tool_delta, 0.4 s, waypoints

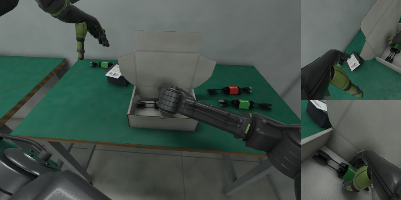R 50 450 435, 1 97 24, 3 -24 97, 55, tips 14 11 124, 21 81 125, 4 81 125, -13 81 122, -28 80 110. L -193 210 463, 0 100 0, -48 0 -88, 96, tips 15 12 123, 21 -106 124, 4 -106 125, -13 -107 122, -28 -104 102. Base. Head 29 44. Camera 482, 0 70 71, 100 0 0

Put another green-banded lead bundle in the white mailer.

R501500496500500500499t501501500i500501500m500501500r500501500l500503500 L500500500500500500500
